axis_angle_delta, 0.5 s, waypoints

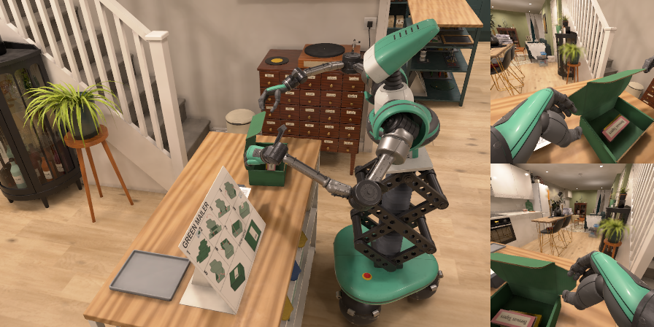R 577 -163 1035, 24 60 -76, 97 -10 22, 28, tips 15 25 125, 21 68 126, 4 68 125, -13 69 122, -27 71 110. L 577 211 1000, -5 -65 -76, -96 24 -14, 28, tips 15 -25 124, 21 -68 126, 4 -69 125, -12 -69 122, -27 -71 109. Base. Camera 395 1587 1884, 15 -82 -55, -99 -13 -6

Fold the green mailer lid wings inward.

right position: 4.6 -2.7 -0.5; rotation: 0.79 0.55 0.29 19.9; gripper: 2.8; thumb: 0.0 0.0 0.0; index: 0.0 0.0 0.0; middle: 0.0 0.0 0.0; ring: 0.0 0.0 0.0; little: 0.0 0.0 0.0
left position: 4.7 0.9 2.5; rotation: -0.65 0.46 0.61 19.2; gripper: 2.9; thumb: 0.0 0.0 0.0; index: 0.1 0.0 -0.1; middle: 0.0 0.0 0.1; little: 0.0 0.0 0.0
